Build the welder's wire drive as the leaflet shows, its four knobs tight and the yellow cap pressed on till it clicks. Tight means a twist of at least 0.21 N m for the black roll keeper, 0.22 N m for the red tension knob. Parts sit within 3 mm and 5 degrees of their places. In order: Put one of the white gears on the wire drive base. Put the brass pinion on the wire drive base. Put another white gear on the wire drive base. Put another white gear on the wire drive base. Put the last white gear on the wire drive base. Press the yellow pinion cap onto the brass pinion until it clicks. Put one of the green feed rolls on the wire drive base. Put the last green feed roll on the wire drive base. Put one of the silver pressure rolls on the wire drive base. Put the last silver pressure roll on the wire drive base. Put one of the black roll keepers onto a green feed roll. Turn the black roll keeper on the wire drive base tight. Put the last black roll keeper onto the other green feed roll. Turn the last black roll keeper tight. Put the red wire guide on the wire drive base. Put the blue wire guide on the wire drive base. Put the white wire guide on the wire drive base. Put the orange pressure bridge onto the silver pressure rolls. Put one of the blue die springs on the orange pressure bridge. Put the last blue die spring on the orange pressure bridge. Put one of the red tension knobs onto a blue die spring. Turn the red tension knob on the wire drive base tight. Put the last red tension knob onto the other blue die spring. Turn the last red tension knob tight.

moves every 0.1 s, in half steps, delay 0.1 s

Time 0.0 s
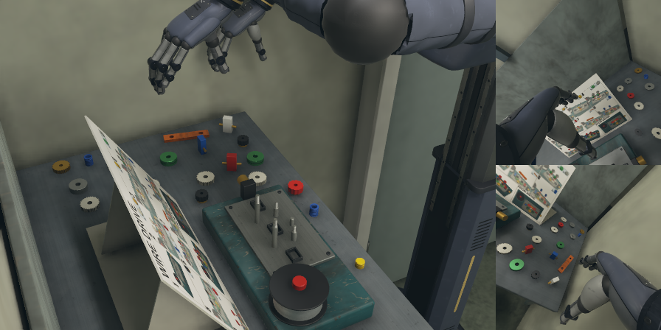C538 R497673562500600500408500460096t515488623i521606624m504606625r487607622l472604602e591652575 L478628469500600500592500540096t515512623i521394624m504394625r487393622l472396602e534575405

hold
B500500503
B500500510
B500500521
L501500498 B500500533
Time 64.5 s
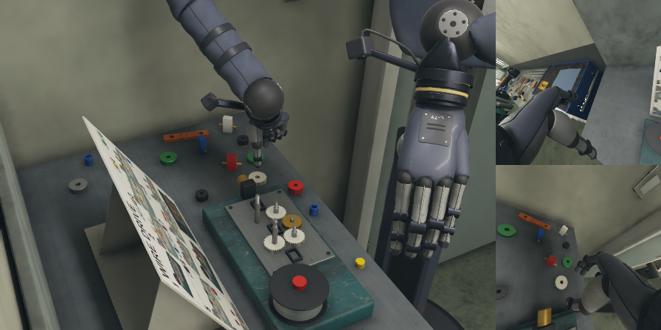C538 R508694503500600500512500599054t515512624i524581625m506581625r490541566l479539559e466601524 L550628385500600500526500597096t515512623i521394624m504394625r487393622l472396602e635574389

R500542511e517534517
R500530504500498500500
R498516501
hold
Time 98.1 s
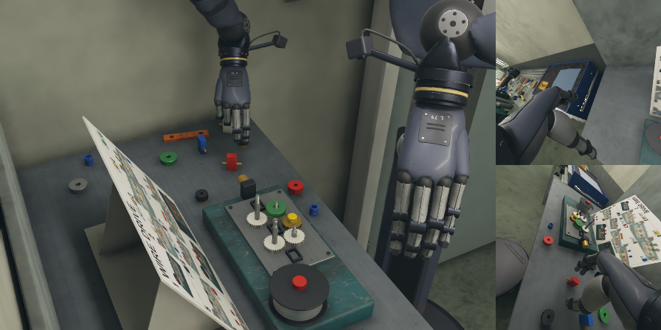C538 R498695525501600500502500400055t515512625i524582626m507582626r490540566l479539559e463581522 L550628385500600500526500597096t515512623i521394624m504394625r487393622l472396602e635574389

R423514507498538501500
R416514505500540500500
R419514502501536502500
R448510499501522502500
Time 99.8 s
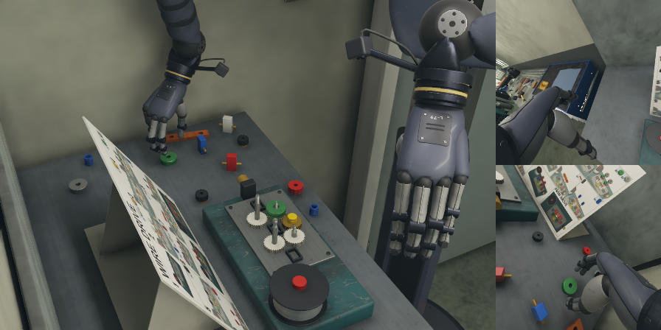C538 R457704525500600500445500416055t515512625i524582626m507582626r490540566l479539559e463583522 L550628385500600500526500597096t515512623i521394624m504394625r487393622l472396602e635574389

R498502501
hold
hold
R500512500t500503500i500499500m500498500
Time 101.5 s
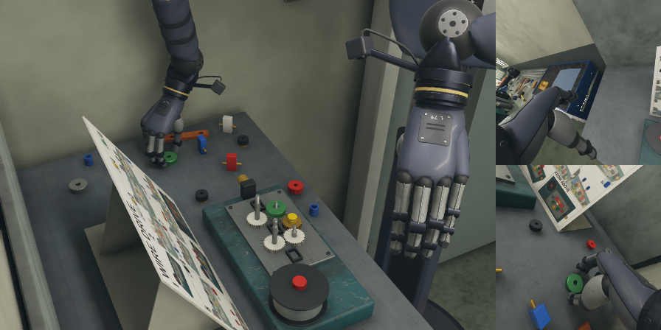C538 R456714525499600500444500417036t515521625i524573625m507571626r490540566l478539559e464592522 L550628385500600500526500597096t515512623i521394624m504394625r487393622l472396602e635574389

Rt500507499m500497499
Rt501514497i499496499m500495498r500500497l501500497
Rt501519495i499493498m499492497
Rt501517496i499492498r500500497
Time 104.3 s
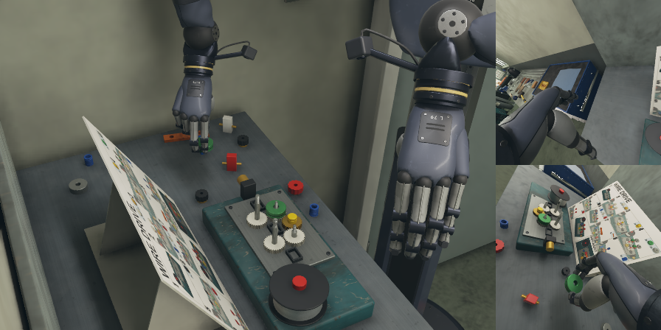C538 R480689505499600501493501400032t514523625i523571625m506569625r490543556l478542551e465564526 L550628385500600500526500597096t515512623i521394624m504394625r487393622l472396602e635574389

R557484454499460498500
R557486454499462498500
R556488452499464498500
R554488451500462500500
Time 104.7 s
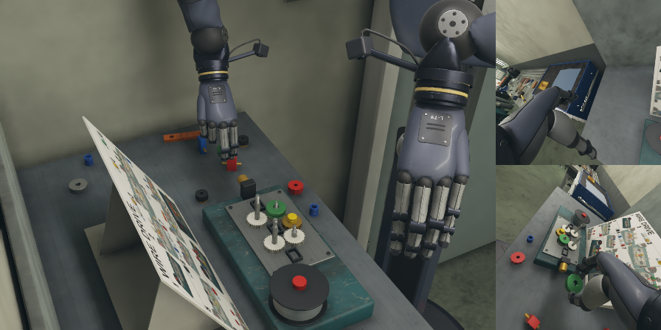C538 R492686495499600501521501402032t514523625i523571625m506569625r490543556l478542551e466562526 L550628385500600500526500597096t515512623i521394624m504394625r487393622l472396602e635574389

R554490451500462500500
R551492450500462500500
R550492448499462498500
R548494447499462498500
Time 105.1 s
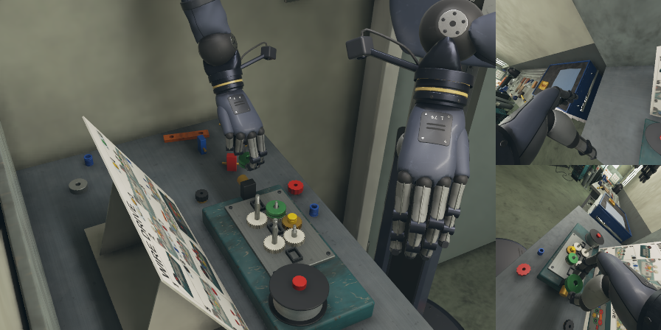C538 R503684485499600501548501412032t514523625i523571625m506569625r490543556l478542551e466563526 L550628385500600500526500597096t515512623i521394624m504394625r487393622l472396602e635574389

R545496446500462500500e494536500
R546498443499462498500e492550501
R546498443499462498500e492556490
R541502441500462500500e488556470
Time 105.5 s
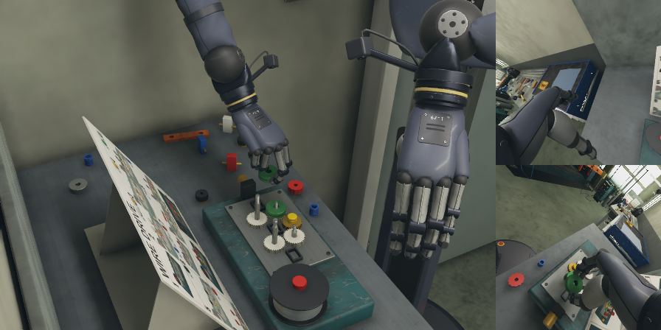C538 R513684473500600500571500429032t514523625i523571625m506569625r490543556l478542551e464571525 L550628385500600500526500597096t515512623i521394624m504394625r487393622l472396602e635575389

R536504439501464502500
R533508436500464500500
R528510435500466500500t502518495
R522514442499470498500
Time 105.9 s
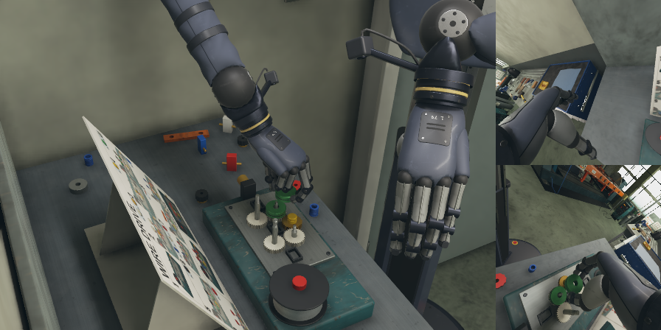C538 R520685460499600500587501451032t514523625i523571625m506569625r490543556l478542551e462583518 L550628385500600500526500597096t515512623i521394624m504394625r487393622l472396602e635574389

R515516451500476500500
R509516464500482500500
R506516478500488500500
R503512490
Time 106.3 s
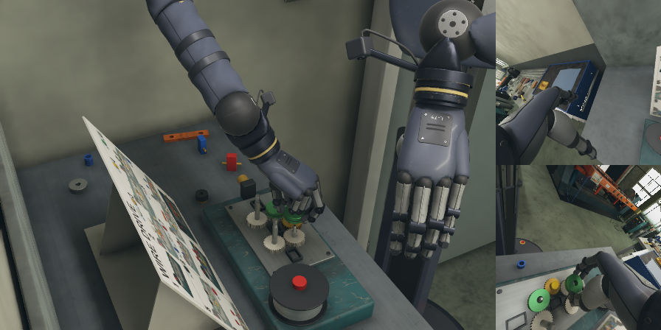C538 R523689451499600501594501466032t515523624i523571625m506569625r490543556l478542551e461595508 L550628385500600500526500597096t515512623i521394624m504394625r487393622l472396602e635574389

hold
R500500500
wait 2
R501500497
R500504496
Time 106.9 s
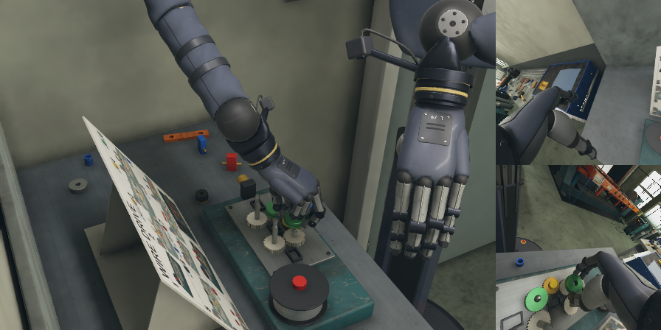C538 R523690450499600500595501467032t515523624i523571625m506569625r490543556l478542551e461597507 L550628385500600500526500597096t515512623i521394624m504394625r487393622l472396602e635574389

R500508496
R499508498
R500508500
R501510502
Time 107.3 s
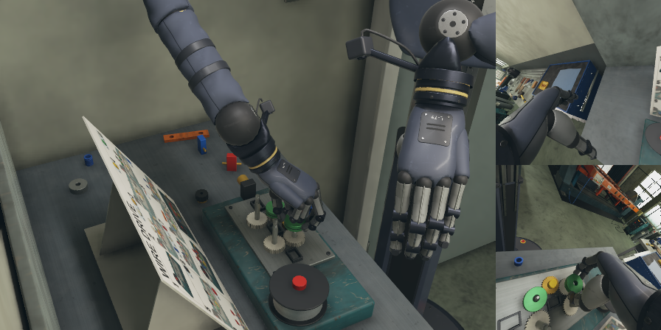C538 R523692449499600500595501467032t515523624i523571625m506569625r490543556l478542551e462598506 L550628385500600500526500597096t515512623i521394624m504394625r487393622l472396602e635574389

R501510502
R500508500
R502508499
R500510500
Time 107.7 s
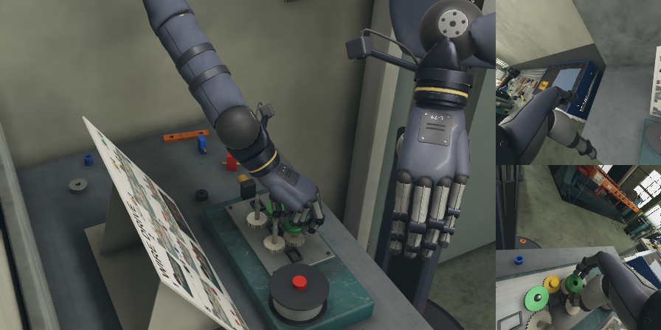C538 R523694449499600500594501467032t515523624i523571625m506569625r490543556l478542551e462599505 L550628385500600500526500597096t515512623i521394624m504394625r487393622l472396602e635574389

R501510502
R501508502
R500508500
R500510500
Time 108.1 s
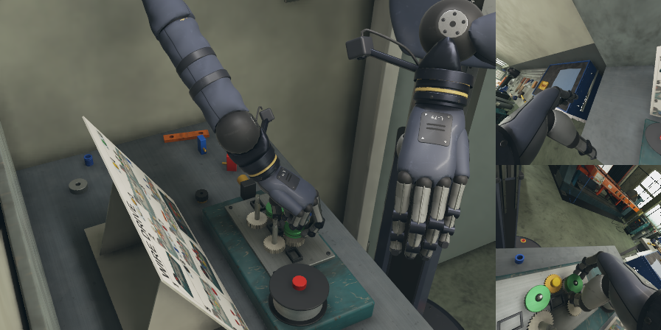C538 R523696449499600500595501467032t515523624i523571625m506569625r490543556l478542551e462600505 L550628385500600500526500597096t515512623i521394624m504394625r487393622l472396602e635574389

R500510500
R500510500t501516497m500492498
Rt500507499i500496499m500496499
Rt500499500i500501500m500501500
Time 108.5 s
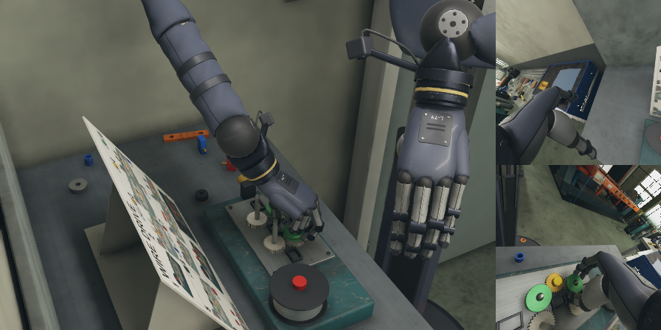C538 R523698449499600500594501467032t515523624i523571625m506569625r490543556l478542551e462602504 L550628385500600500526500597096t515512623i521394624m504394625r487393622l472396602e635574389

Rt500499500i500502500m500502500
R500500500t500498500i500503500m500503500
Rt500497500i500504500m500504500
Rt500494500i500505500m500506500r500499502l500499501
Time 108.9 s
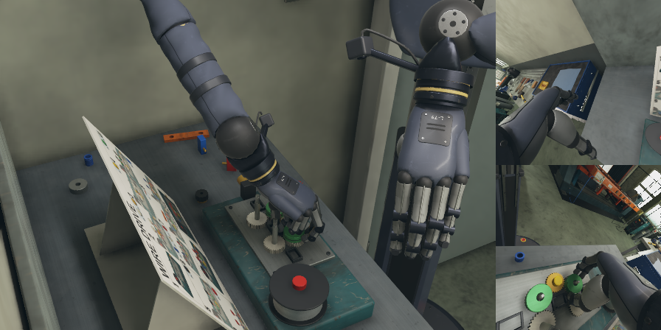C538 R523698449499600500594501467037t515521625i524573626m506572626r490543556l478542551e462602504 L550628385500600500526500597096t515512623i521394624m504394625r487393622l472396602e635574389

Rt500496500r500498506l501498505
Rr500499505l500499504
Rr500499503l500499503
Rr500500502l501498503
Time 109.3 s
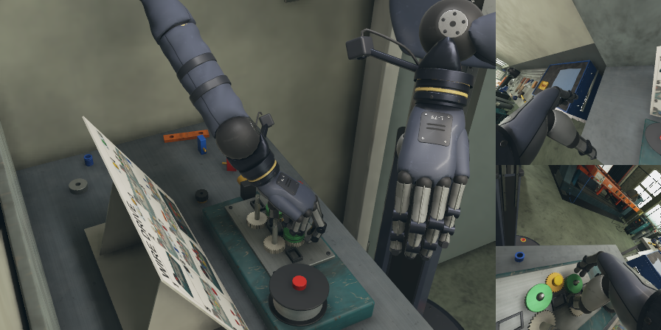C538 R523698449499600500594501467046t515516625i524578626m506578626r490541560l478540555e462602504 L550628385500600500526500597096t515512623i521394624m504394625r487393622l472396602e635574389

Rr500500502
Rr500500502l501499503
Rr500500502
Rr500500502
Rt500499500i500501500m500501500r500500502l500501501
R500486500t500496500i500504500m500504500
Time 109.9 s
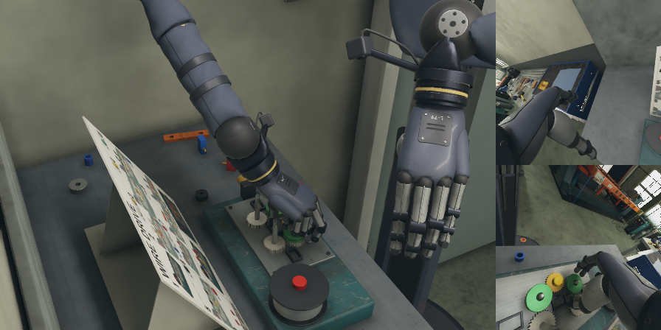C538 R523698449499600500595501467047t515516625i524578626m506578626r490541564l479538559e462602504 L550628385500600500526500597096t515512623i521394624m504394625r487393622l472396602e635574389

R501470502r500499501
R503464507500502500500r500499501
R505468517500504500500
R503474535500512500500
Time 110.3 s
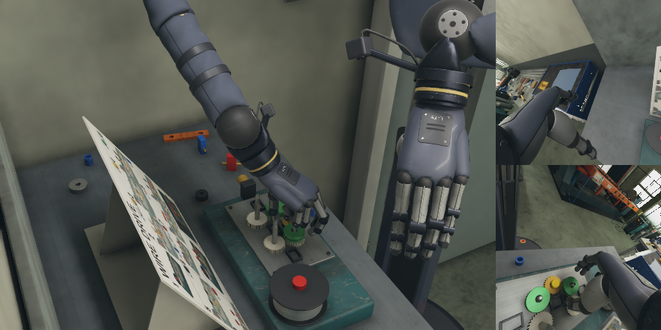C538 R523693450499600500594501466054t515512625i524582626m506582626r490540566l479539559e462599506 L550628385500600500526500597096t515512623i521394624m504394625r487393622l472396602e635574389

R500478556500520500500
R494480571500526500500
R485482581500532500500
R472486582499536498500
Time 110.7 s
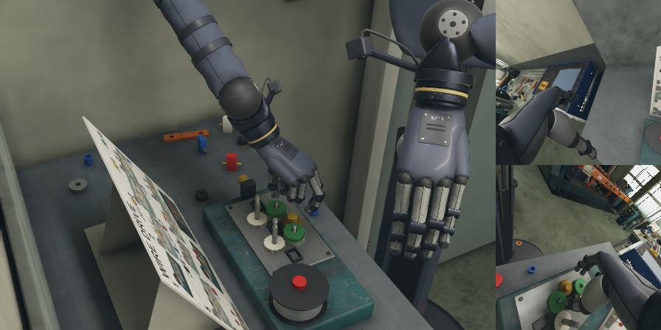C538 R522688462499600500588501452054t515512625i524582626m506582626r490540566l479539559e461589514 L550628385500600500526500597096t515512623i521394624m504394625r487393622l472396602e635574389

R462490577499538498500
R452494570500538500500
R445496562500538500500
R435498558500536500500
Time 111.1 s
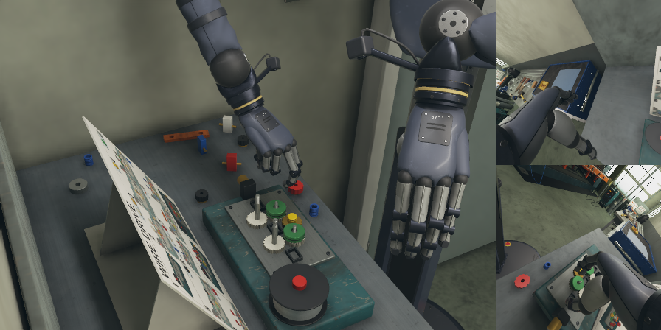C538 R514686478500600500571500430054t515512625i524582626m506582626r490540566l479539559e463573523 L550628385500600500526500597096t515512623i521394624m504394625r487393622l472396602e635574389

R429500554500536500500
R424502547502538499500
R417504541500538500500
R412506539501536502500
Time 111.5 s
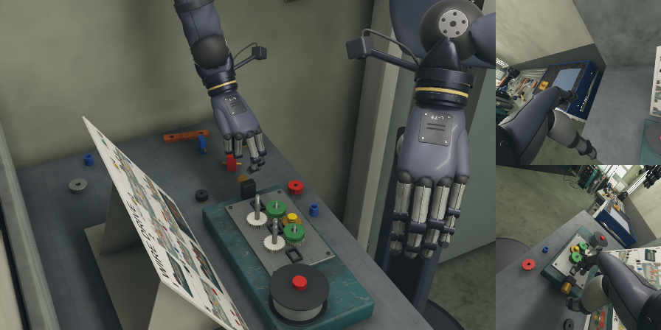C538 R498686489501600500549500413054t515512625i524582626m506582626r490540566l479539559e465564524 L550628385500600500526500597096t515512623i521394624m504394625r487393622l472396602e635574389

R408508534501536502500
R404508529500538500500
R401510526500538500500
R397512523500538500500
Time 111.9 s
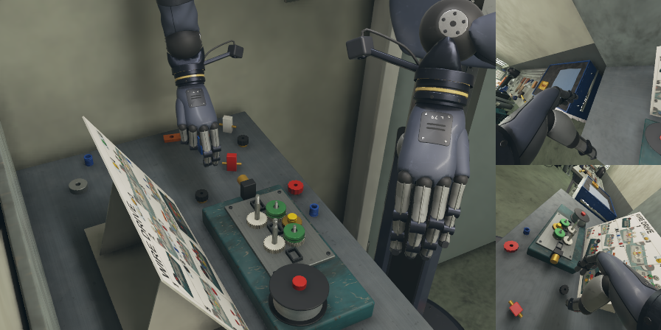C538 R478687496501600500523500403054t515512625i524582626m506582626r490540566l479539559e465561524 L550628385500600500526500597096t515512623i521394624m504394625r487393622l472396602e635574389

R396514520501538502500
R394516516501538502500
R393518512501536502500
R393520508500536500500
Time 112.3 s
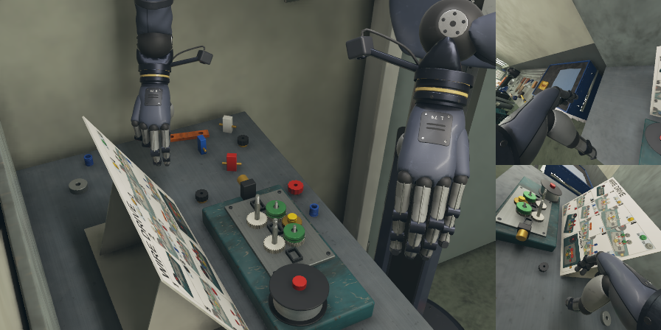C538 R455691500501600500496500400054t515512625i524582626m506582626r490540566l479539559e464565523 L550628385500600500526500597096t515512623i521394624m504394625r487393622l472396602e635574389

R394522505501536502500
R394524503501536502500
R393526501501536502500
R399528499501534502500
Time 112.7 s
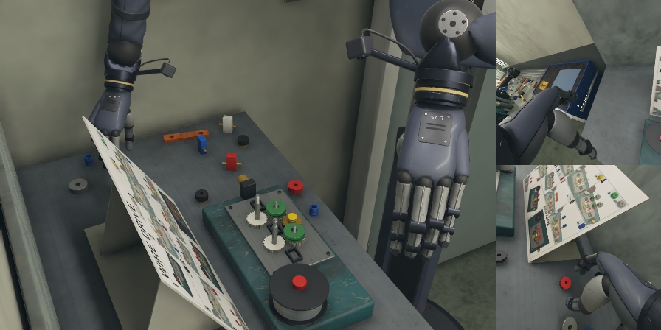C538 R436695500501600500473500404054t515512625i524582626m506582626r490540566l479539559e463573522 L550628385500600500526500597096t515512623i521394624m504394625r487393622l472396602e635574389

R406530496501532502500
R419532497501528502500
R436530495501522502500
R455526496501516502500
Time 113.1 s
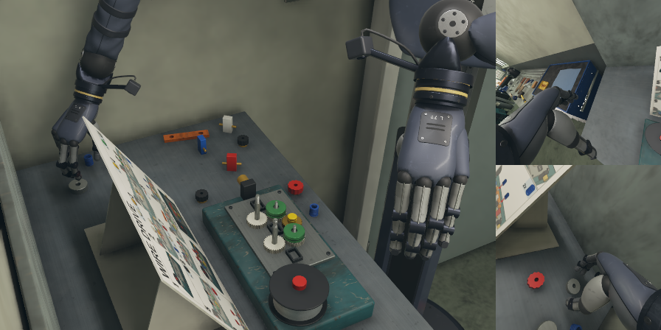C538 R414702500501600500450500414054t515512625i524582626m506582626r490540566l479539559e462585520 L550628385500600500526500597096t515512623i521394624m504394625r487393622l472396602e635574389

R475522497501510502500
R488514498
R497506499501502502500
R500500500
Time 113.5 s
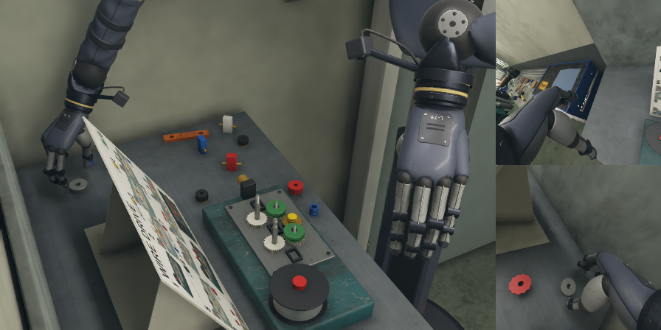C538 R409706500501600500444500417054t515512625i524582626m506582626r490540566l479539559e463592518 L550628385500600500526500597096t515512623i521394624m504394625r487393622l472396602e635574389

hold
Rt500502500i500498500m500498500
R503508501t500504500m500498499
R503520503t500501500i500499500
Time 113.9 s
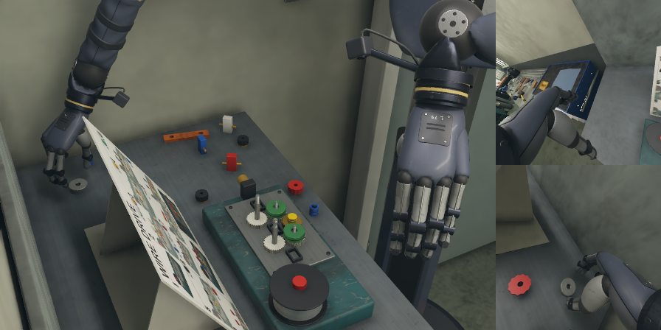C538 R409706500500600500444500417053t515513625i524581626m506581626r490540566l479539559e463592518 L550628385500600500526500597096t515512623i521394624m504394625r487393622l472396602e635574389

R503528503t500501500i500499500m500499500
R503528501t500501500i500498500m500499500
R503524501t500502500
R501518502t500501500i500499500
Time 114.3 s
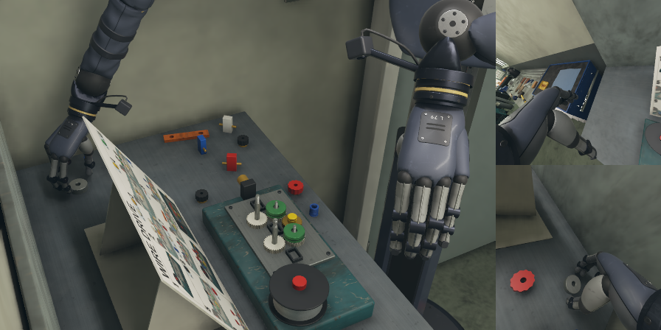C538 R409711500500600500444500417050t515515625i524580626m506579625r490540566l479539559e463597518 L550628385500600500526500597096t515512623i521394624m504394625r487393622l472396602e635574389

R500510500t500503500i500498500m500498500
R500504500t500501500i500499500m500499500
Rt500504500i500498500m500498500
Rt500501500m500499500
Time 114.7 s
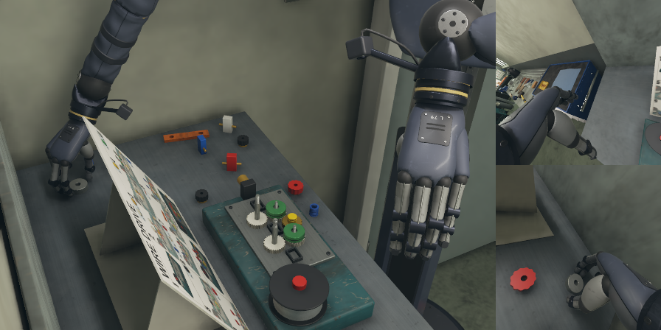C538 R409714500500600500444500417046t515517625i524578626m506578625r490540566l479539559e464601517 L550628385500600500526500597096t515512623i521394624m504394625r487393622l472396602e635574389

Rt500505500i500495500m500495500
Rt500505500i500495500
Ri500494500m500495500
Rt500504500i500499500m500495500
Rt500500499
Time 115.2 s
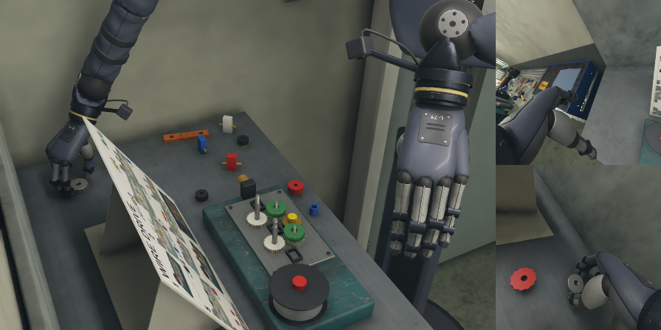C538 R409714500500600500444500417036t515522625i524573626m506573625r490540566l479539559e464601517 L550628385500600500526500597096t515512623i521394624m504394625r487393622l472396602e635574389

Rt500502500i500497500m500499500
Rt500509498i499494499m500497499r500500498l500500499
Rt501514497i499492498m500496498r500500497l500500497
Rl501500497
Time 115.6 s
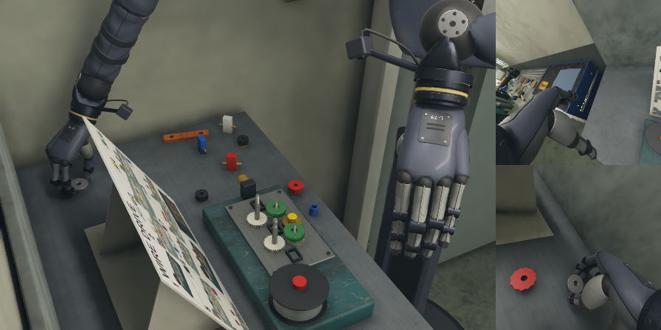C538 R409714500500600500444500417033t515523624i524571626m506571625r490540565l479539559e464601517 L550628385500600500526500597096t515512623i521394624m504394625r487393622l472396602e635574389

Rt501514497m500495498r500500497
Ri499492499m500494499r500500497l501501498
Rl501500498
Rt502514497r500500497l500500498
R502484499m500494498l500500498
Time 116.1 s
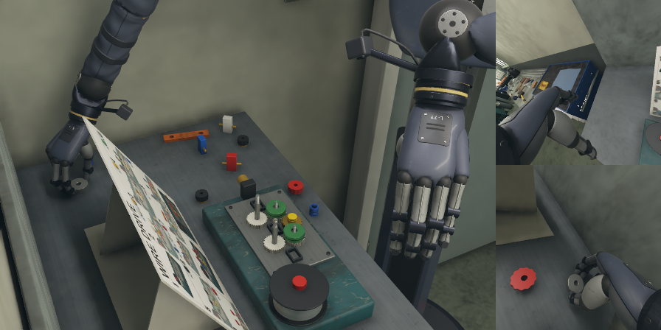C538 R409714500500600500444500417032t515524624i524571626m506571625r490540561l479540555e464601517 L550628385500600500526500597096t515512623i521394624m504394625r487393622l472396602e635574389

R502466499t502515497i499491498r500501497l500500498
R509446501501498502500t502516497m500493498l500501498
R523436499498496501500t502517496
R544428498500494500500t502518496i499490498r499501498l500501499
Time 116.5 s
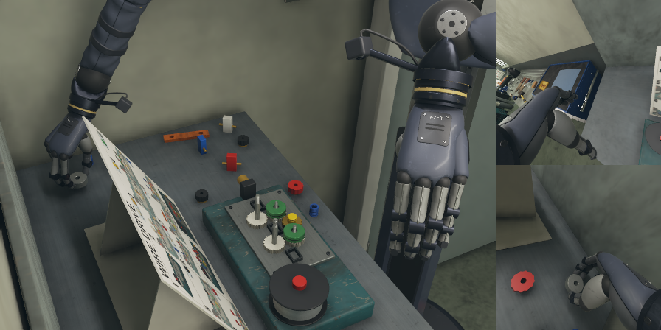C538 R410709500500600500444500417032t515524624i524571626m506570625r490540558l479540553e463593518 L550628385500600500526500597096t515512623i521394624m504394625r487393622l472396602e635574389

R567426495500492500500l500501499
R583430493500490500500m500492497r500501499
R593436491499488498500r500502499l500501499
R601440488499486498500e519422521
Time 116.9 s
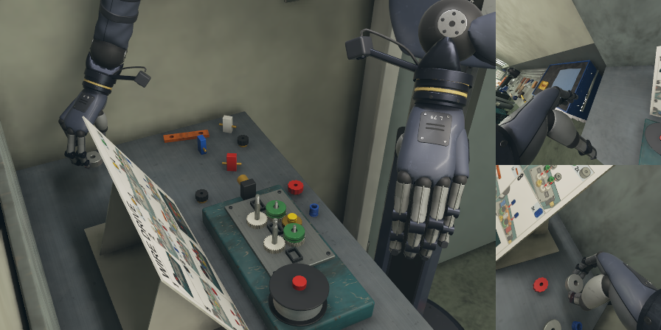C538 R420694500499600500448500415032t515524625i524571626m506570625r490541556l478541551e463572521 L550628385500600500526500597096t515512623i521394624m504394625r487393622l472396602e635574389

R604446485499486498500e523428519
R605452482499486498500
R606458480499484498500
R606462475499482498500
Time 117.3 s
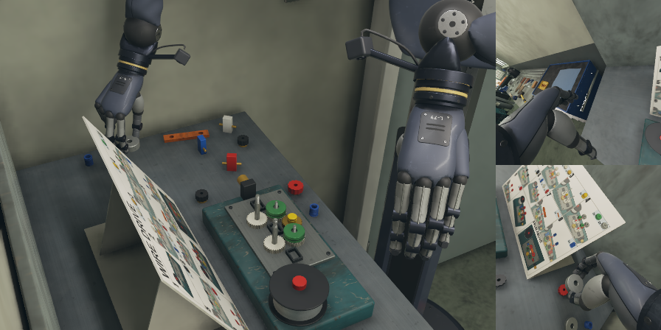C538 R444681497499600500457500410032t515524625i524571626m506570625r490543556l478542551e467556525 L550628385500600500526500597096t515512623i521394624m504394625r487393622l472396602e635575389

R607466473499482498500
R606470469499482498500
R606476463499480498500
R605482456500478500500
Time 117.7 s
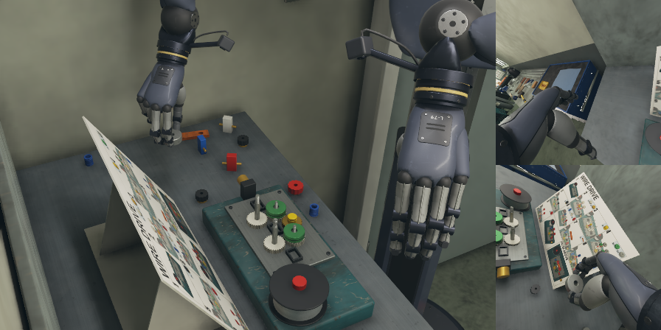C538 R467674491499600500469500405032t515524625i524571626m506570625r490543556l478542551e471548526 L550628385500600500526500597096t515512623i521394624m504394625r487393622l472396602e635575389

R603486451500478500500
R598494444499478498500
R594502437499476498500
R584512430500474500500
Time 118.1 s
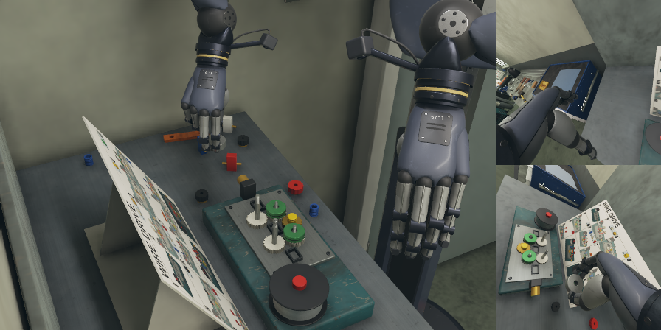C538 R488671481499600500485500401032t515524625i524571626m506570625r490543556l478542551e470549523 L550628385500600500526500597096t515512623i521394624m504394625r487393622l472396602e635574389

R574520426500476500500
R554528436500480500500
R536536449500484500500
R519536467498490501500
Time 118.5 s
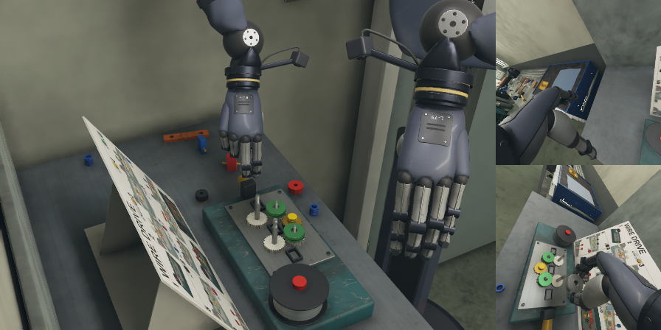C538 R504675467500600500502500400032t515524625i524571626m506570625r490543556l478542551e464563518 L550628385500600500526500597096t515512623i521394624m504394625r487393622l472396602e635575389

R509530484
R502518495
hold
hold
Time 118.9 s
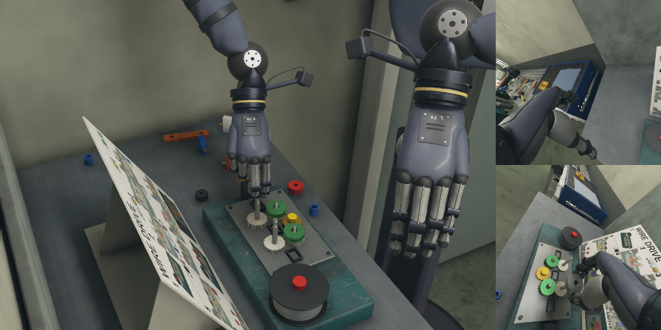C538 R507681462499600500506500400032t515524625i524571626m506570625r490543556l478542551e462573518 L550628385500600500526500597096t515512623i521394624m504394625r487393622l472396602e635575389

hold
R497502499
R497504497
R497506497
R499508498
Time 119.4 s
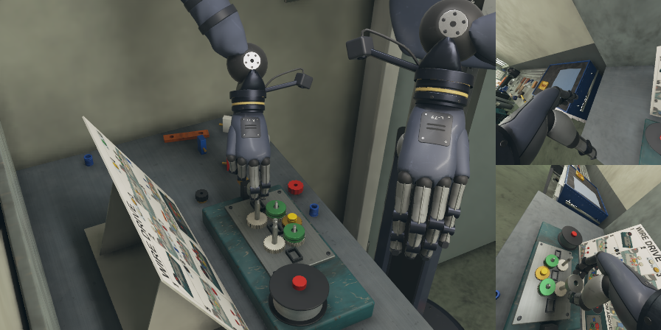C538 R506682462499600500506500400032t515524625i524571626m506570625r490543556l478542551e462574518 L550628385500600500526500597096t515512623i521394624m504394625r487393622l472396602e635575389

R500508500
R502508499
R501508502
R500510500
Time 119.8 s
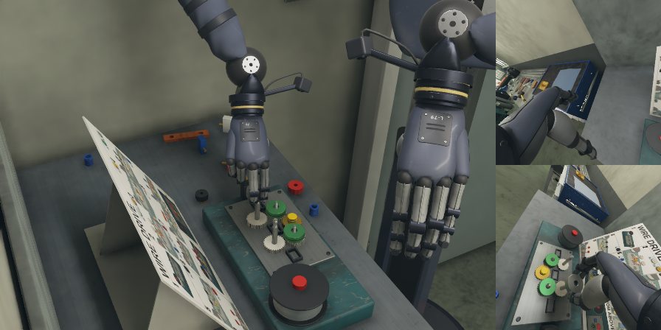C538 R506684461499600500506500400032t515524625i524571626m506570625r490543556l478542551e462576518 L550628385500600500526500597096t515512623i521394624m504394625r487393622l472396602e635575389

hold
hold
hold
R503510501
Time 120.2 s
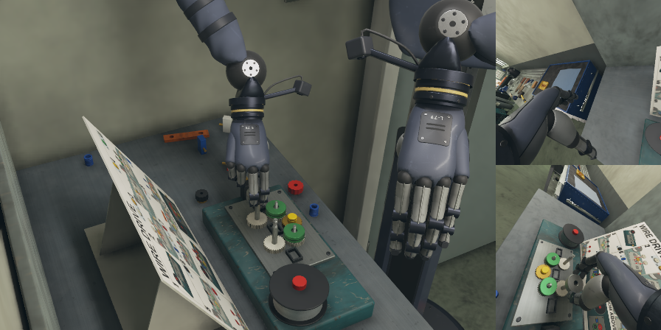C538 R506686461499600500506500400032t515524625i524571626m506570625r490543556l478542551e462578518 L550628385500600500526500597096t515512623i521394624m504394625r487393622l472396602e635575389

R503524501
R500534500
R500538500
R500538500
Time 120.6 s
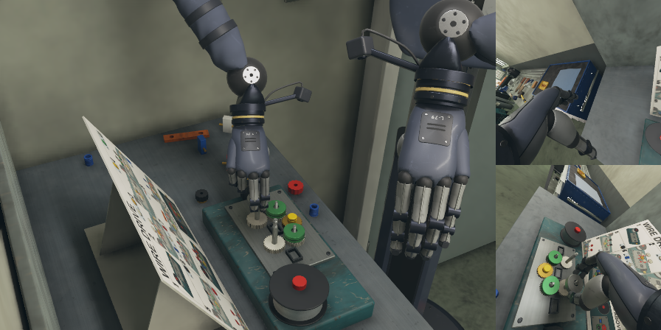C538 R506689461499600500506500400032t515524625i524571626m506570625r490543556l478542551e462582518 L550628385500600500526500597096t515512623i521394624m504394625r487393622l472396602e635575389

R500534500
R501526502
R501518502t502513497i499492498m499495498
R500508500t501505499i500497499m500498499
